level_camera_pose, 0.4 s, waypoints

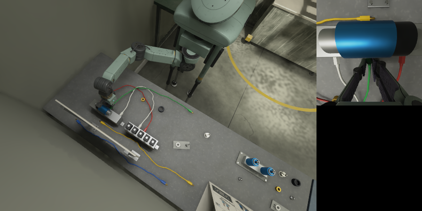R -254 909 347, -5 100 -8, -83 0 56, 14. Base. Camera 968, 6 93 36, 100 -7 0
R437727337495600492417500556014 B500500500

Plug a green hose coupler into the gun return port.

R437727337495600492417500556028
